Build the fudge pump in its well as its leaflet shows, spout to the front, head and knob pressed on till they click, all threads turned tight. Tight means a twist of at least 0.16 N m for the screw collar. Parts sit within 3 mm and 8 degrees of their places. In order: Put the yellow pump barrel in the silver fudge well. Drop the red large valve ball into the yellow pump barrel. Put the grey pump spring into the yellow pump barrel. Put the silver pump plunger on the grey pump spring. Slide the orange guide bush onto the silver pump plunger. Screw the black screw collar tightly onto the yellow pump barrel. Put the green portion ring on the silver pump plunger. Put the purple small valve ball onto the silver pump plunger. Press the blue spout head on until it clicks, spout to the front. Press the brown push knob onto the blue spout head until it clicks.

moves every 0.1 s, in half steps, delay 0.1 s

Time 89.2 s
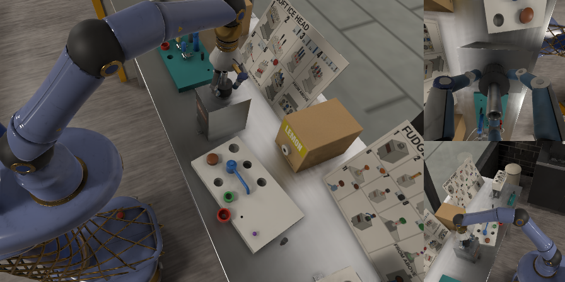C558 R513662401499600500400499507053t500465646i529517647m470517646e453586349

Rt500500501i498499499m501499500
Rt500505499i492496497m507496498
Rt500510496i486492494m513492495
Rt500514495i482490493m517490493
R500498500500506500500
R500498500500544500500
R500498500499582501500
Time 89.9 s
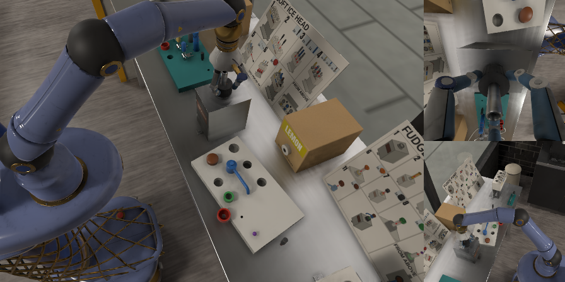C558 R513663401499600500401499514048t500467646i527515646m473516646e453586349

R500498500499598501500m515490494
R500498500499602501500
R500498500499602501500
R500500500497600500500
R500500500497600500500
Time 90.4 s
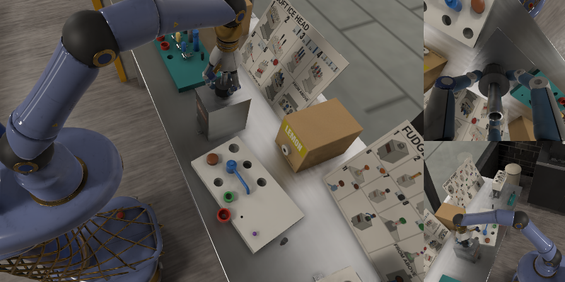C558 R513663401498600500453499589048t500467646i527515646m473516646e450584354

R499500499499602501500
R499500499500602500500
R499500499499602501500
R499500499499602501500
R499500499499600501500
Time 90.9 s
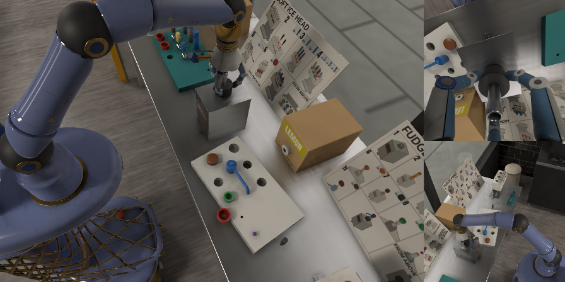C558 R513663401498600500548501588048t500467646i527516646m472516646e447583358

R499500499499600501500
R499500499499602501500
R499500499499602501500
R497500500499600501500
R497500500499600501500
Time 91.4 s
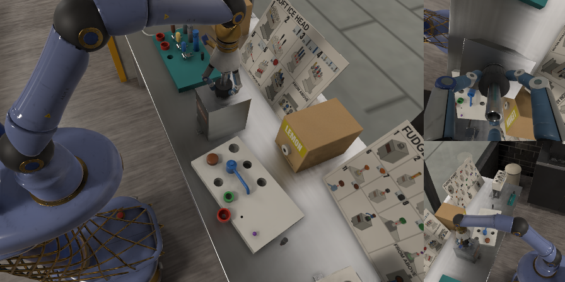C558 R514663401499600500600501509048t500468646i527516646m473516646e445583362

R497500500499602501500
R497500500499602501500
R497500500500602500500
R497500500500600500500
R497500500499600501500
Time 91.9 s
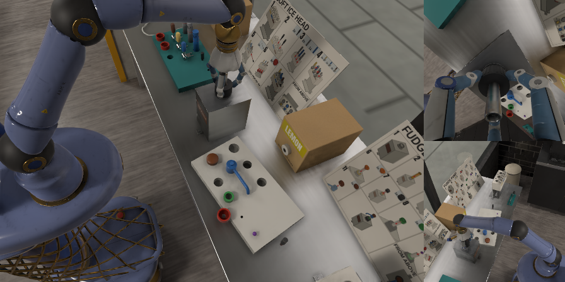C558 R514663401499600501563501422048t500468646i527515646m473516646e442583367

R497500500499602501500
R497500500499602501500
R497500500499600501500
R499500501500594500500
R499500501500558500500
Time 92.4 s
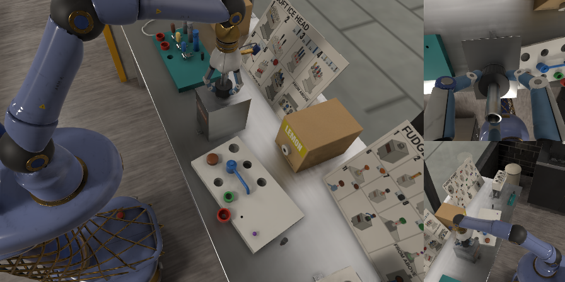C558 R513663400499600500480500402048t500467646i527515646m473516646e440585372

hold
R499500501500502500500
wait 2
R499500501500498500500t500509497i487493495m511492496
Rt500503499i496498499m504497499
R499500501500498500500t500499500i501500500m499500500
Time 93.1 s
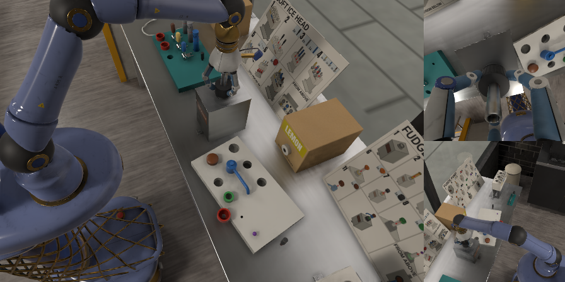C558 R513663401499600500455500410048t500467646i527515646m473516646e439585373

R500500500t500499500i501500500m499501500
R500500500500498500500t500498500i501501500m498501500
R500500500500496500500t500498500i501501500m498501500
Rt500495500i505503500m496502500
R501500499500492500500t500497500i505503500
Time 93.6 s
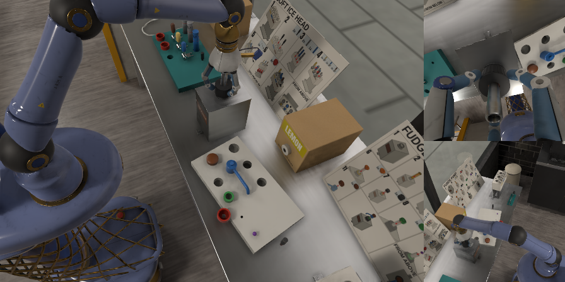C558 R513663401499600500457500410053t500465646i530517647m471518646e439585373

R501500499500456500500i504502500
R500500500500418500500i501501500m498501500
R500498500500402500500
R500498500500400500500
R500500500501400501500
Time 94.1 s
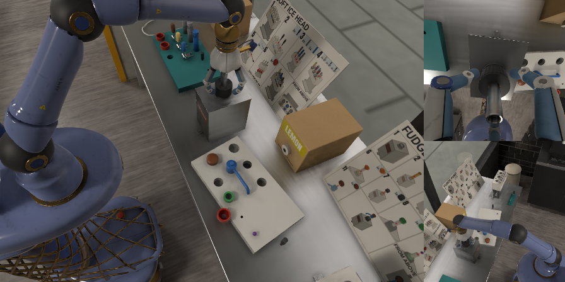C558 R513663401499600500499500400062t500461646i534520647m467519646e440584371

R499500499501400501500
R500500497501400499500
R500498500501398499500
R500498500500398500500
R500500500500400500500
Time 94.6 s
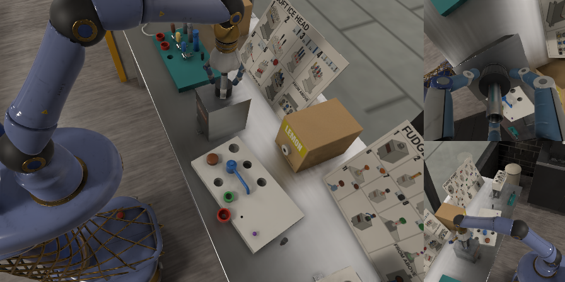C558 R513663401500600500588500452062t500461646i534520647m466520646e443583366

R500500500500400500500
R500498500500400500500
R500498500501400501500
R500500500501400501500
R500500500501400499500
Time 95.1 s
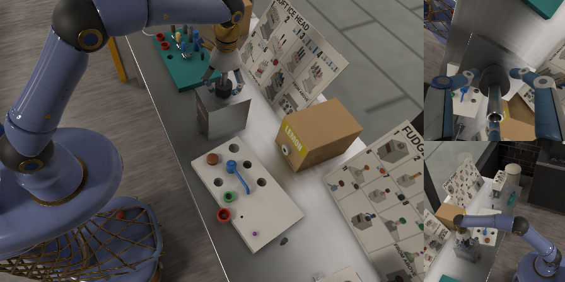C558 R513663401500600500593500537062t500461646i534520647m466520646e445583361

R500500500501400499500
R500500500500400500500
R501500499500400500500
R500498500501400499500
R499498499501400499500
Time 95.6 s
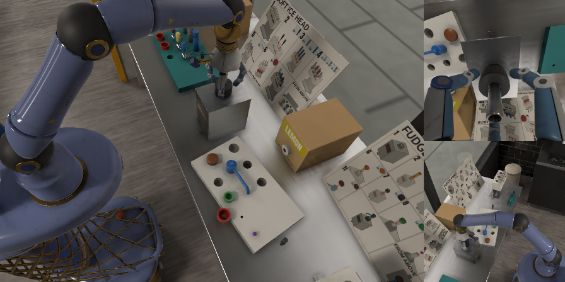C558 R514663401499600500512500599062t500461646i534520647m466520646e448583356

R499500499500398500500
R500500500500398500500
R500500500501400499500
R500500500501400499500
R500500500501400499500
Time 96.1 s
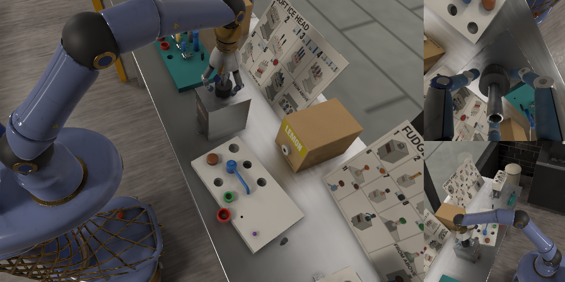C558 R513663401499600501424499566062t500461646i534520647m466520646e451584352

R500500500501408499500
R500500500500442500500
R500498500
hold
hold
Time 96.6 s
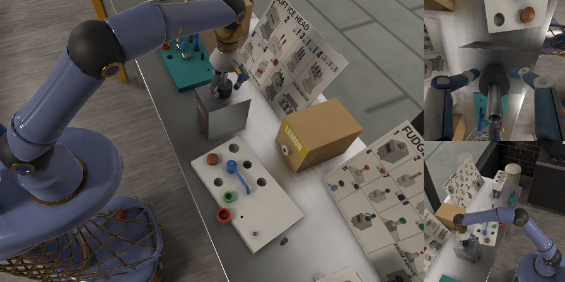C558 R513663401498600500400498506062t500461646i534520647m466520646e453586349

Rt500502500i497498500m502499500
Rt500504500i495497500m504498500
Rt500504500
Rt500504500i495497500m504498500
Rt500504500i495497500m504497500
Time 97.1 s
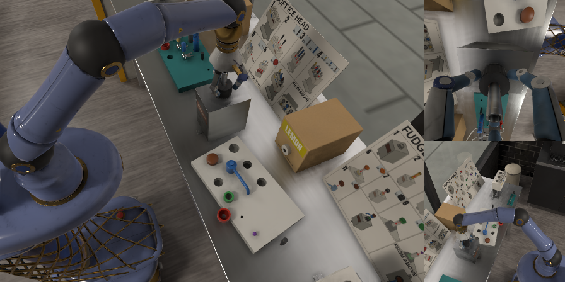C558 R513663401498600500400498507054t500465646i530517647m470518646e453586349

Rt500504501
Rt500501500i497498499m502498500
Rt500506498i491494496m508495497
Rt500511496i484491494m515491495
Rt500513496i483490493m517490494
R500500500500508500500t500513496m516491494
R500500500500546500500
R500500500499586501500i483491493
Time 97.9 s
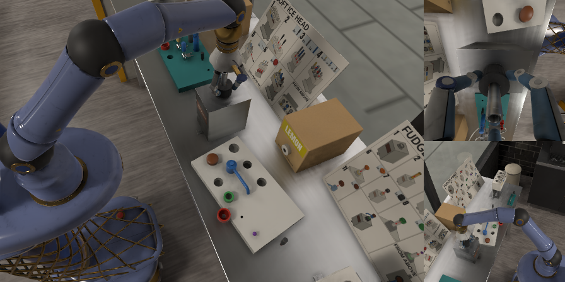C558 R513663401499600501401499515048t500468646i527515646m473517646e453586349

R500500500499604501500t500512496m515490494
R500500500499608501500
R500500500499606501500
R500500500499606501500
R500500500499608501500
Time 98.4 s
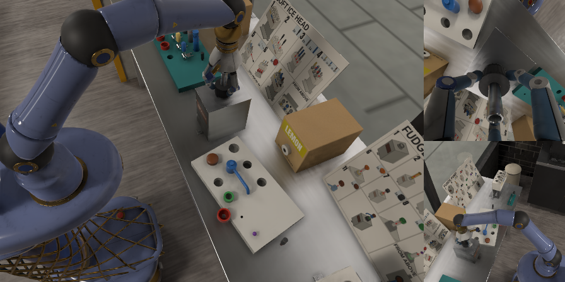C558 R513663401499600500449499586048t500468646i527516646m473517646e450584353

R500500500497608503500
R500500500497608503500
R501500499499608501500
R500500497499606501500
R499500499499604501500
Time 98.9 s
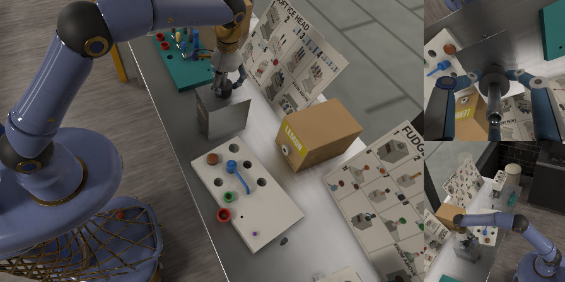C558 R513663401498600500558501582048t500468646i527515646m473517646e447584359

R499500499499592501500
R499500499499578501500
R499500499499572501500
R499500499499572501500
R499500499499572501500
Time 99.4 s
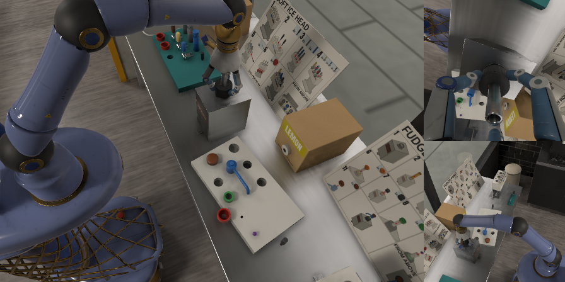C558 R514663401498600500599502514048t500468646i528515646m473517646e445583362

R499500499500572500500
R499500499500572500500
R499500499500572503500i482493494m513489495
R500500500500572503500
R500500500499572501500m511486495
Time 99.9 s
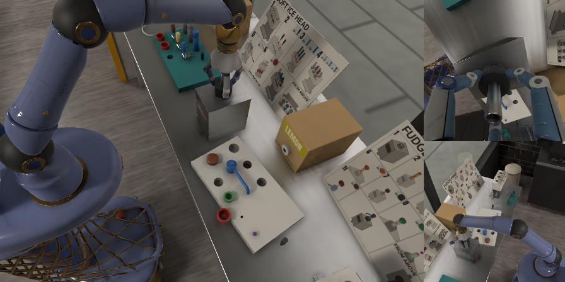C558 R513663400498600501585502447048t500468646i529513646m474518646e443584365

R500500500499572499500i480496493
R500500500500490500500i478500494m509483495
Ri477504494m510481494
hold
Ri481500494m514486494
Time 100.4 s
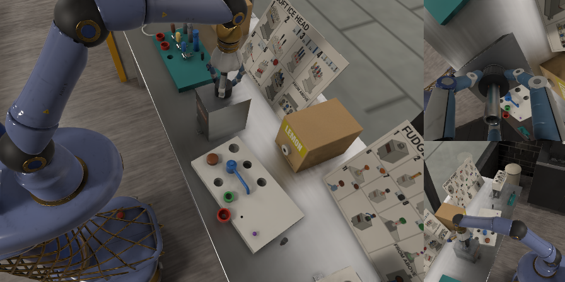C558 R514663401498600501575502434048t500468646i527513646m471517646e443584367

hold
R499498499
hold
hold
hold
R499498499i481501494
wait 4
R498500496t500506498i491499497m508492497
R497500494t500499500i500499500m501500500
R497500494500498500500i501501500m499500500
Rt500498500i500501500m498501500
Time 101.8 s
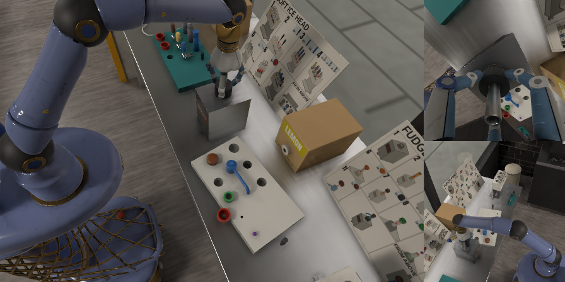C558 R514663401498600501575502434049t500468646i528514646m470518646e443584367

R500500497500498500500t500498500i500502500m497501500
Rt500497500i500502500m497502500
R500500497500498500500t500494500i506506500m495503500
R500498500t500494500i507507499m497501500
R500486500
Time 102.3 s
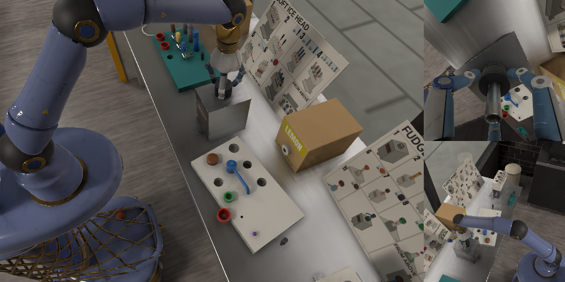C558 R513663400498600501576502435060t500463646i533518647m466520646e443584367

R500472500i502502500m499500500
R500448500500502500500
R501430496
R501432479500492500500i499499500
R502448460500482500500
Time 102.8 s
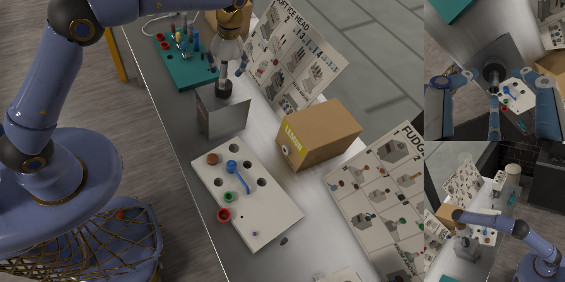C558 R514651400498600501576502435066t500460646i536521647m465520646e442582365

R503484439500472500500
R504524421500466500500
R503544415500464500500
R503550418500464500500
R504554421499466499500
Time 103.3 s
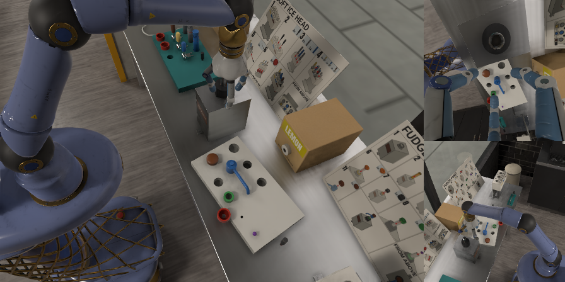C558 R514653380498600501592502461066t500460646i536521646m465520646e440577356

R505556422499466499500
R504558424500464500500
R504558424500464500500
R502558425499466499500
R502560425499466499500
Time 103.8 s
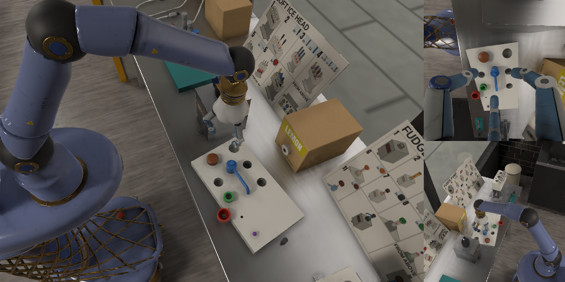C558 R515668361498600501600502491066t500460646i536521646m465520646e442576348

R502560425500464497500
R504560426500464497500
R502562428500466500500
R502560428500466500500
R504556432499468499500
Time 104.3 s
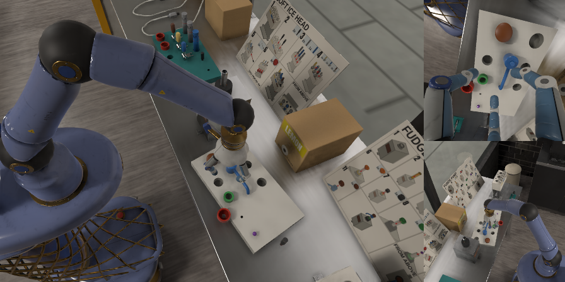C558 R516687338499600501596501528066t500460646i536521646m465520646e448580339

R501550441499472499500
R502538458499482499500
R501524473
R500510486
hold
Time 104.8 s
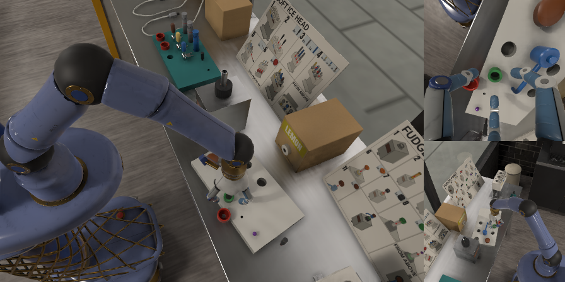C558 R516697326499600500590501544066t500460646i536521646m465520646e454584332

R500498500500500500500
hold
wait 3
R500508503t500504500i496498500m504498500
R500516506501500499500
R502524504t500504500i496498500m504498500
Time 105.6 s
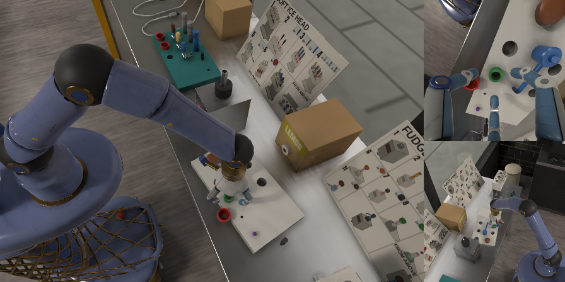C558 R516698326499600500590501544065t500460646i535520646m465520646e454585332

R501526501t500504500i496498500m504498500
R500520500t500504500i496497500m504498500
R499512501t500500501i499499500m501499500
R500506500t500504500i495497499m505497499
R500502500t500502500i498499500m501499500
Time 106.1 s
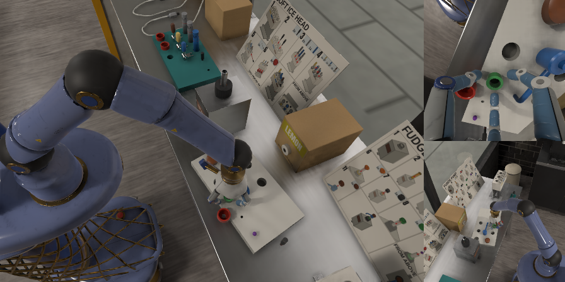C558 R517704327500600500590500544052t500466646i530517646m471517646e456587332

Rt500504499i495497499m505497499
Rt500509498i489494497m510494497
Rt500502500i499499500m501499500
Rt500503501i498499501m502499501
Rt500502501i499500502m500500502
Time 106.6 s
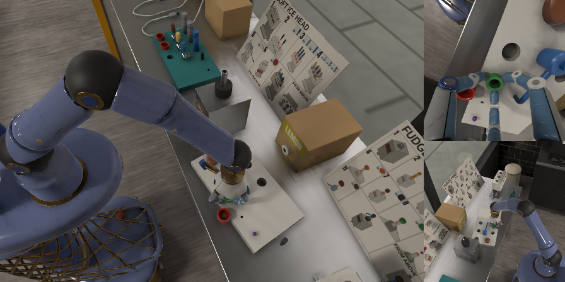C558 R517704327500600500590500544035t500473645i521512645m478513645e457587332

Rm502499501
Rt500505500i496498500m504498500
Rt500505500i496497500m504498500
Ri496497500m504498500
Rt500505500i496497500m504498500
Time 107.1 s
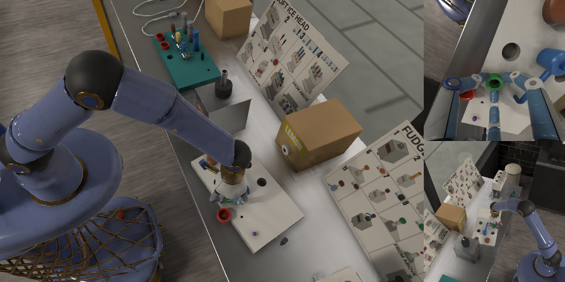C558 R517704327500600500590500544030t500477646i520512646m480512646e457587332

Rt500502499i497498499m503498499
Rt500506497i492495496m508495496
Rt500510495i487492493m513492493
Rt500511495i486492493m513492493
R500498500i487493493m513493494
R500488500
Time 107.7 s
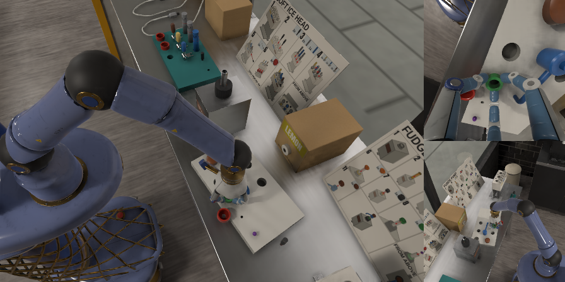C558 R517704327500600500590500544026t500479646i518510646m481510646e457587332

R500472503
R500450508
R499432518
R501420534500498500500
R500416547
